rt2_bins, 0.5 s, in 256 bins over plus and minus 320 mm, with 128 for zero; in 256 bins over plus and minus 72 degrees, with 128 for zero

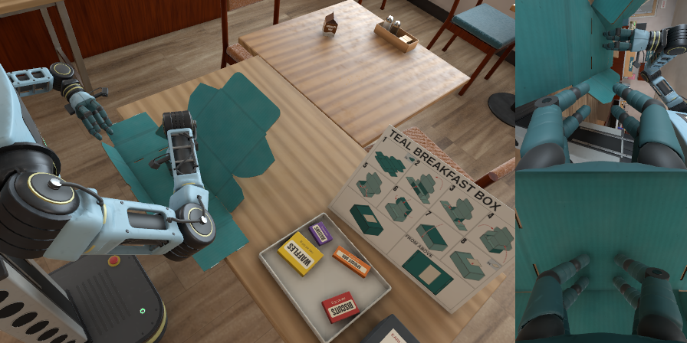R 405 -17 18, 0 0 -100, -1 100 0, 33, tips 19 -23 131, 19 26 131, -19 25 132, -19 -26 131. L 283 231 63, 12 -96 -26, 3 -26 96, 30, tips 18 23 132, 19 -23 132, -19 -23 131, -19 23 131. Base. Camera 122 -582 899, 44 41 -80, 78 -61 11

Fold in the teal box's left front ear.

0 128 128 128 128 128 128 169 128 128 128 128 127 128 128 127 128 128 129 128 129 110 127 128 128 128 186 128 128 128 128 128 128 128 128 128 128 128 128 128 128 128
